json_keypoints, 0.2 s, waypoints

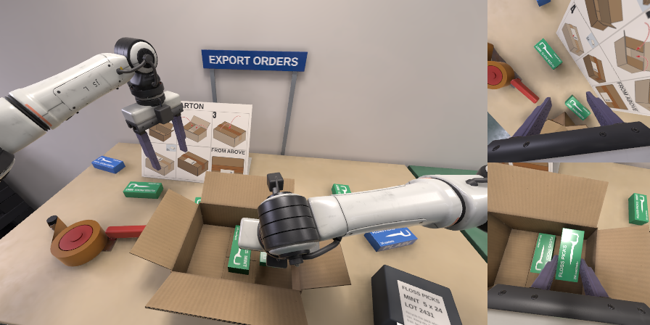R 398 -44 934, 39 -3 -92, -7 -100 0, 51. L 593 249 1044, 5 -1 -100, 86 -51 5, 86. Base. Head 4 38. Camera 156 6 1372, 79 5 -61, 7 -100 0
{"right": {"points": [351.0, -40.2, 1044.3, 400.5, -8.7, 933.8, 395.7, -79.1, 934.2]}, "left": {"points": [587.0, 250.4, 1163.8, 638.8, 221.9, 1046.6, 547.5, 276.2, 1041.3]}, "base": [0.0, 0.0, 0.000], "head": [0.068, 0.662]}

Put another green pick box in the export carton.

{"right": {"points": [351.6, -45.2, 1008.4, 397.2, -8.5, 898.5, 394.5, -74.9, 895.3]}, "left": {"points": [605.8, 282.4, 1129.4, 660.9, 282.4, 1010.2, 559.3, 314.3, 1010.8]}, "head": [0.068, 0.659]}
